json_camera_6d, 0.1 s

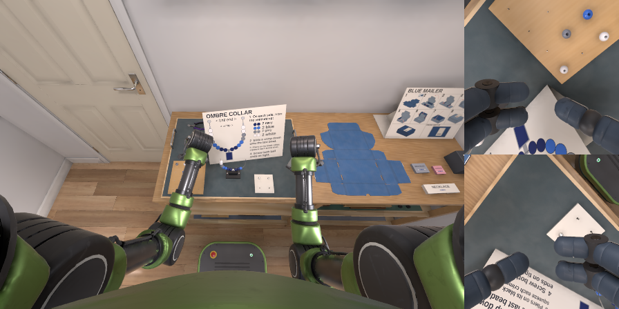R 278 43 831, 0 51 86, -68 64 -37, 20, tips 0 -19 129, 12 18 131, -12 18 131. L -160 21 905, 1 50 86, -66 -65 38, 20, tips 0 19 129, 12 -18 131, -12 -18 130. Base. Camera 1769, 0 -50 -87
{"right": {"position": [0.278, 0.043, 0.831], "rotation": [0.737, 0.583, -0.342, -0.676, 0.636, -0.372], "gripper": 0.020, "thumb": [0.000, -0.019, 0.129], "index": [0.012, 0.018, 0.131], "middle": [-0.012, 0.018, 0.131]}, "left": {"position": [-0.160, 0.021, 0.905], "rotation": [-0.754, 0.570, -0.326, -0.656, -0.649, 0.384], "gripper": 0.020, "thumb": [0.000, 0.019, 0.129], "index": [0.012, -0.018, 0.131], "middle": [-0.012, -0.018, 0.130]}, "base": [0.000, 0.000, 0.000]}

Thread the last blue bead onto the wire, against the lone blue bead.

{"right": {"position": [0.278, 0.043, 0.831], "rotation": [0.737, 0.583, -0.343, -0.676, 0.636, -0.371], "gripper": 0.020, "thumb": [0.000, -0.019, 0.129], "index": [0.012, 0.018, 0.131], "middle": [-0.012, 0.018, 0.131]}, "left": {"position": [-0.213, 0.038, 0.935], "rotation": [-0.754, 0.569, -0.328, -0.657, -0.652, 0.379], "gripper": 0.020, "thumb": [0.000, 0.019, 0.130], "index": [0.012, -0.018, 0.131], "middle": [-0.012, -0.018, 0.131]}, "base": [0.000, 0.000, 0.000]}
